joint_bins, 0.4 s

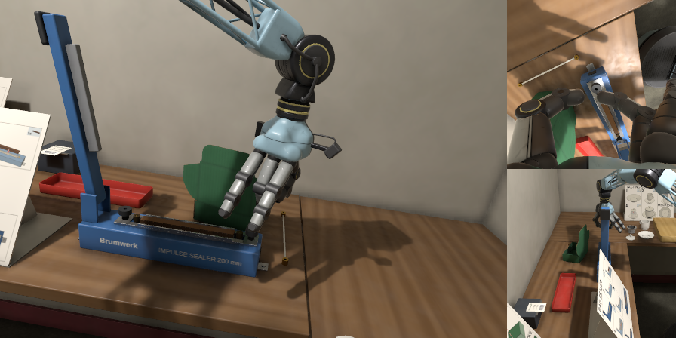R joints -22 52 -58 90 48 68 139, 759 -160 156, -3 4 -100, -99 10 4, 19, tips 0 -23 158, 30 125 157, 0 19 160, -30 125 157. Torso joints 474. Camera 201 -344 437, 87 36 -34, 43 -90 12

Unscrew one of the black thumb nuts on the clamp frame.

152 132 145 107 120 137 79 27 128 129 128 128 129 128 128 129 128 128 128 128 128
